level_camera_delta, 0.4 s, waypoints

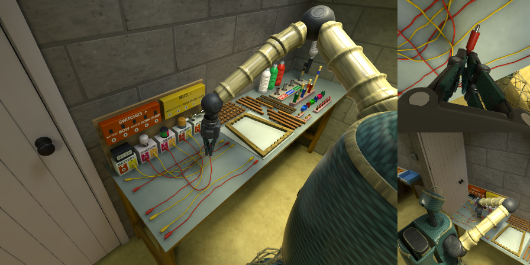R 54 640 669, -1 100 -9, 98 -1 -18, 5. Camera 762, 0 63 78, 100 -1 0

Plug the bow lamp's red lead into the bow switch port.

R365451468500456501495
